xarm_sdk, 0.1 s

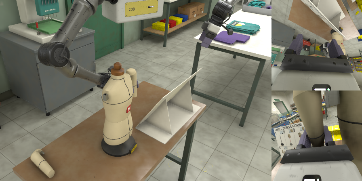R 310 -189 268, 88 46 15, 47 -87 -11, 39. L 356 212 440, -21 -27 -94, 76 -65 2, 78. Base. Camera 1152 -762 877, -70 49 -53, 56 83 3
right.set_servo_cartesian([309.6, -189.0, 267.7, -35.7, -79.3, -116.3])
right.set_gripper_position(350)
left.set_servo_cartesian([356.3, 211.7, 439.6, 178.7, 19.9, 48.6])
left.set_gripper_position(704)
base.move(0.0, 0.0, 0.0)

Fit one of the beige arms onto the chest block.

right.set_gripper_position(486)
left.set_servo_cartesian([356.2, 211.6, 439.5, 178.6, 19.8, 48.6])
